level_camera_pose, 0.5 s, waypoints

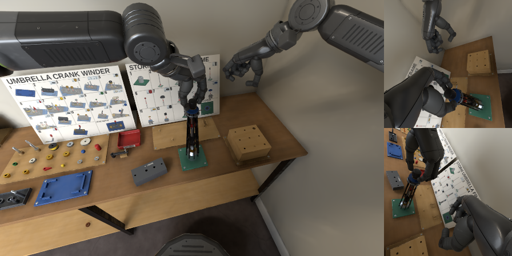R 151 276 435, 0 100 0, -85 0 52, 20, tips 17 22 107, 17 72 108, 7 44 74, -10 40 66, -22 39 60. L 0 287 357, 0 100 0, -67 -1 -75, 29, tips 15 -25 124, 23 -69 125, 7 -69 125, -10 -41 63, -21 -40 57. Base. Head 1 44. Camera 593, 0 74 67, 100 0 0
R538569359500600500415500552020t500500500i500500500m500500500r500500500l500500500 L500572339500600500433499425029t500500500i500500500m500500500r500500500l500500500 B500500500 E500500

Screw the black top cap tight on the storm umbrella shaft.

R538569359500600500415500552021m500500499 L500572339501600499533499406029t500499500i500501500m500501500r500501503l500500502 E499500
